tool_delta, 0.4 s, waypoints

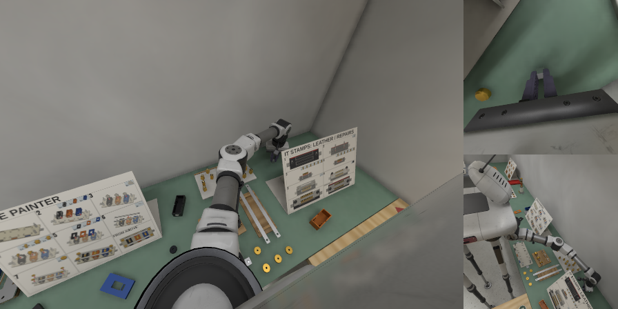R 242 659 603, 0 100 -1, -99 0 11, 12. Base. Head -24 46. Camera 688, 0 72 70, 100 0 0

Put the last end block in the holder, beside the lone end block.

R522518448500500494488 B500500500
